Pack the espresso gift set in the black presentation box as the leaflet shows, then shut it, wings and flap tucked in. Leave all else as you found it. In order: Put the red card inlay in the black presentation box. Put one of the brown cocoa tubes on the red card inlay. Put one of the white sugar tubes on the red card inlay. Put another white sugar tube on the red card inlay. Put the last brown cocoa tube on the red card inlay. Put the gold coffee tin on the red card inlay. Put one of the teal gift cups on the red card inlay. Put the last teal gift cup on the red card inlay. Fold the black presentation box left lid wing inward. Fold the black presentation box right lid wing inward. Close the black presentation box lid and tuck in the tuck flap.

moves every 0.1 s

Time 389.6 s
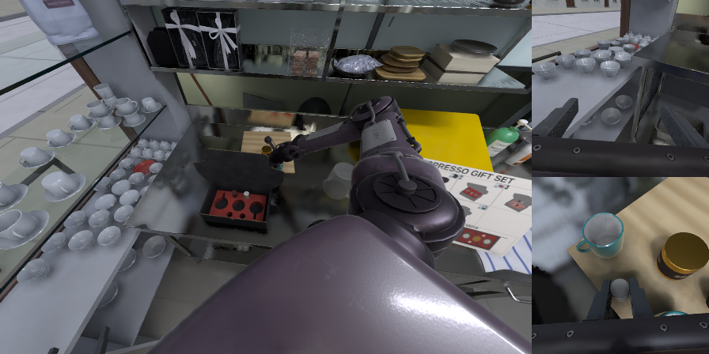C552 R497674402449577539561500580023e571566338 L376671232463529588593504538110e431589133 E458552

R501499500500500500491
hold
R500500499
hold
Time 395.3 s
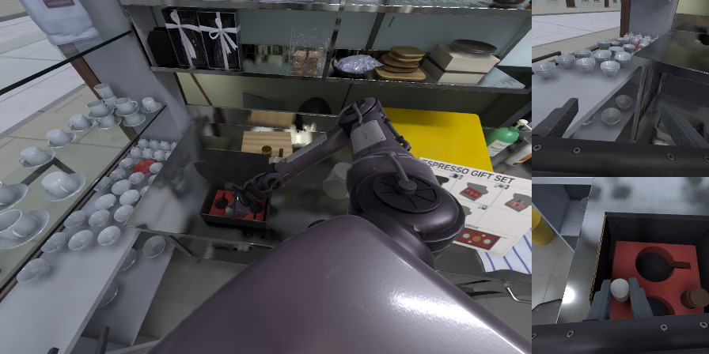C552 R463673331436577497496500600022e564568340 L376671232463529588593504538110e431589133 E458552

R501504500
R501504499
R501504499
hold
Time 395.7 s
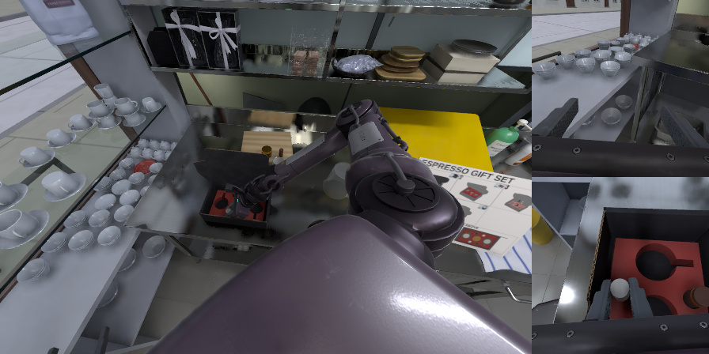C552 R463675331436577497496500600022e563569340 L376671232463529588593504538110e431589133 E458552

R501501500
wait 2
R501499499500500500510
R501499499500500500508
hold
R501499500
hold
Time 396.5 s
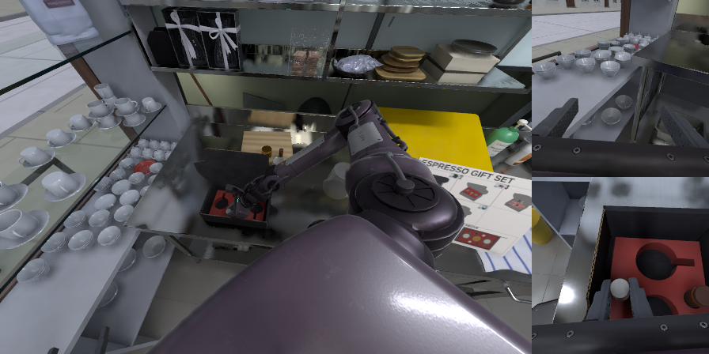C552 R463675331436577497496500600022e563570340 L376671232463529588593504538110e431589133 E458552

hold
hold
hold
hold
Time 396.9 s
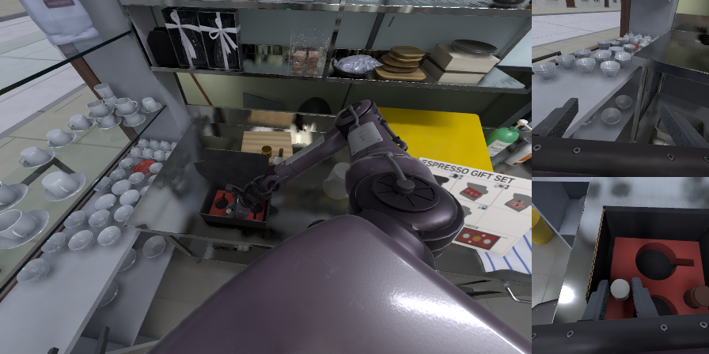C552 R463675331436577497496500600030e563569340 L376671232463529588593504538110e431589133 E458552

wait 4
R501498499
R501496499
R501492500
R500485501
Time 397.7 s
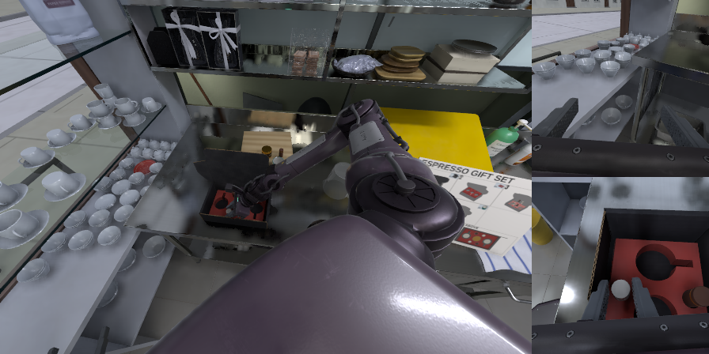C552 R463673331436577497496500600030e564569340 L376671232463529588593504538110e432589133 E458552

R499470502500502501500
R499457504500505502500
R499451507500509502500
R497448511500511502500
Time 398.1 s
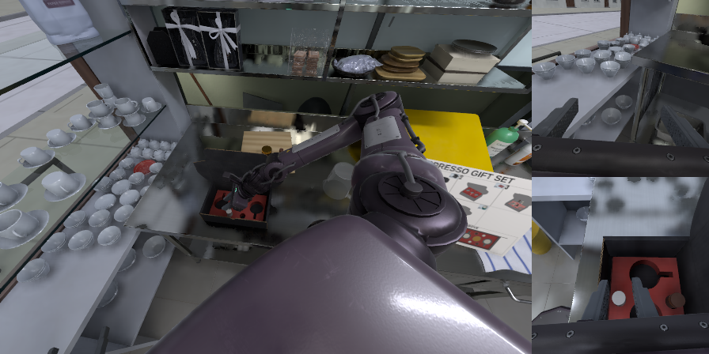C552 R462656334434575503504500600030e572562338 L376671232463529588593504538110e431589133 E458552

R496447513500512502500
R496448515500513502500e511485496
R498449516501514502500e509485497
R499449517501515501500
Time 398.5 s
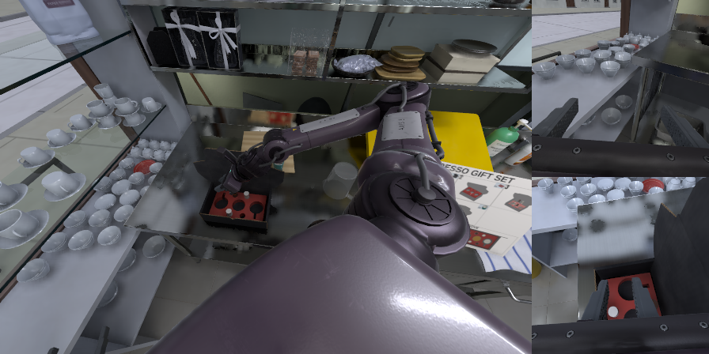C552 R461633340434573516524500597030e578556336 L376670232463529588593504538110e431589133 E458552

R501449520500515501500
R503451524500515501500
R507455529500516500500
R512460533500517499500
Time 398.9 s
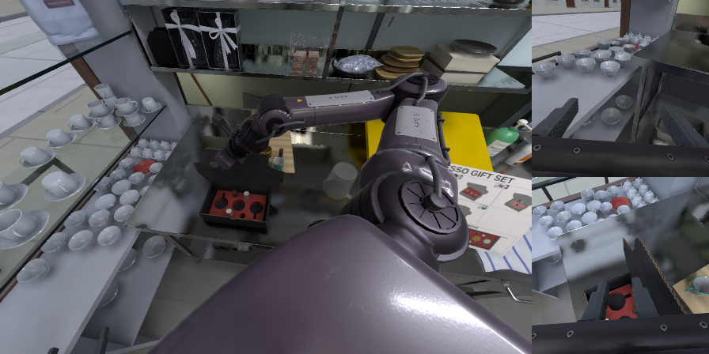C552 R462611351438572532546500589030e579551335 L376671232463529588593504538110e431589133 E458552

R518470539500517499500
R525483544499517499500
R530499545499517499500
R533511543499516498500e506500496
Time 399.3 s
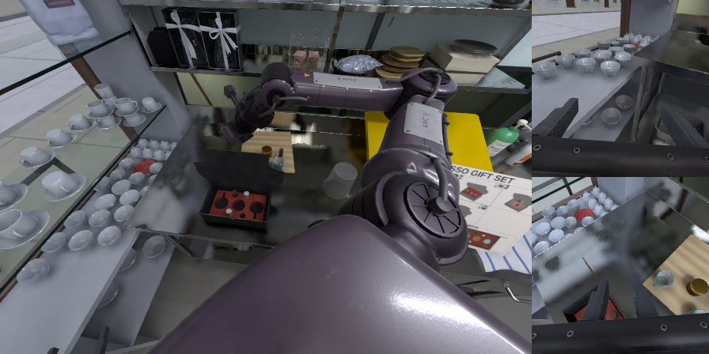C552 R472604370450573546568500574030e581550334 L376671232463529588593504538110e431589133 E458552

R535520540498516498500
R534525536498516498500
R533529533497516498500
R533530532497516498500
